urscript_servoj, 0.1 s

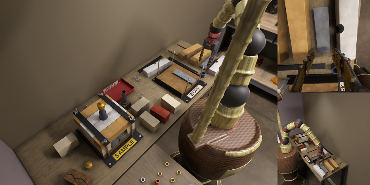R joints 31 22 34 86 1 39 -145, 533 -297 72, 0 1 -100, -92 -39 0, 60. Torso joints 276. Base. Camera -327 612 981, 62 -26 -74, -39 -92 0
servoj([0.5408, 0.3794, 0.5849, 1.4989, 0.0175, 0.6849, -2.5239])
rq_move(139)
set_torso([0.276])
set_base([0.000, 0.000, 0.0000])

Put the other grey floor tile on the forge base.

servoj([0.5452, 0.3952, 0.5955, 1.4929, 0.0204, 0.6574, -2.5571])
set_base([0.000, 0.000, 0.0001])
